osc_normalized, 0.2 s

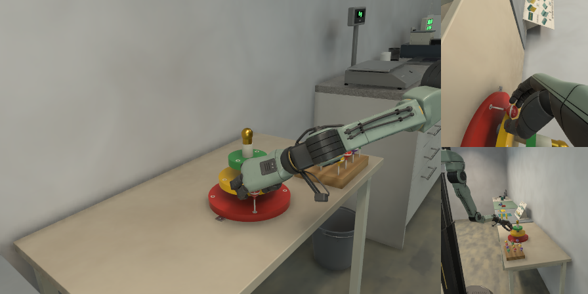R 438 487 92, 65 -36 -67, 49 87 0, 38, tips 19 27 149, 31 85 150, 8 84 150, -14 48 75. Camera -224 1068 547, 76 -55 -35, -60 -80 -6

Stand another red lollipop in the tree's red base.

[0.001, 0.002, 0.001, 0.000, 0.000, 0.000, 0.34, 0.000, 0.000, 0.000, 0.000, 0.000, 0.000, 0.000, 0.000, 0.000, 0.000, 0.002, 0.015]
